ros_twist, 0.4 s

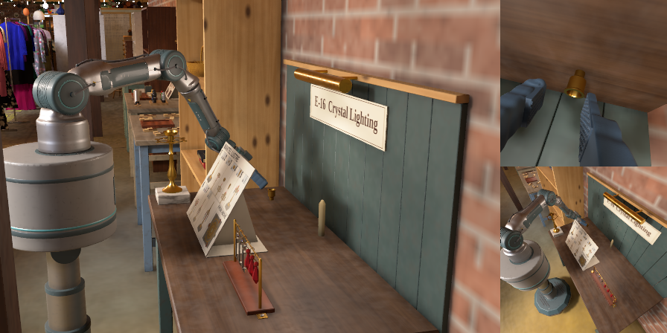R 802 151 72, 65 -26 -71, 37 93 -1, 46. Base. Camera -264 -1781 681, 45 86 -24, 89 -46 0

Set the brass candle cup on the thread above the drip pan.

twist: {linear: {x: -0.001, y: -0.001, z: -0.005}, angular: {x: 0.00, y: 0.00, z: 0.00}}
gripper: {position: 0.046}
cmd_vel: {linear: {x: 0.000, y: 0.000}, angular: {z: 0.000}}
